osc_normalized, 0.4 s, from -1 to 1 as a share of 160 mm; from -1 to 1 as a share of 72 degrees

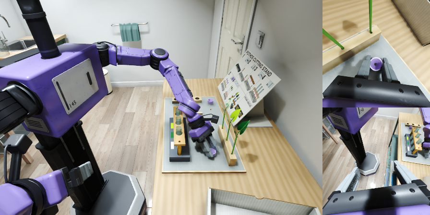R 345 -328 1107, -31 69 -66, 83 54 17, 94. L 654 59 856, 55 -30 -78, -48 -88 0, 32. Base. Camera 642 -479 1449, -29 77 -57, 95 31 -6

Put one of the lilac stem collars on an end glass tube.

[0.000, 0.000, 0.000, 0.000, 0.000, 0.000, -1.00, -0.012, 0.001, 0.105, 0.001, 0.000, -0.007, 0.49, 0.000, 0.000, 0.000]
